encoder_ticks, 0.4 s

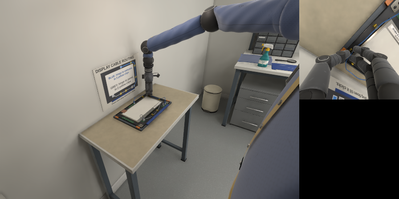R joints 87 35 -115 59 -64 12 -19, 948 -424 866, 2 4 -100, -72 69 2, 1, tips 0 -8 175, 15 21 178, -15 10 178. Torso joints 828. Base. Camera 164 330 1468, 61 -59 -52, -72 -70 -5
3037,2445,745,2716,1322,2188,1831,1,0,-8,175,15,21,178,-15,10,178,828,0,0,2048

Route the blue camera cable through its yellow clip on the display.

3034,2463,753,2745,1347,2162,1841,0,0,-7,174,15,21,178,-15,9,178,828,0,0,2048
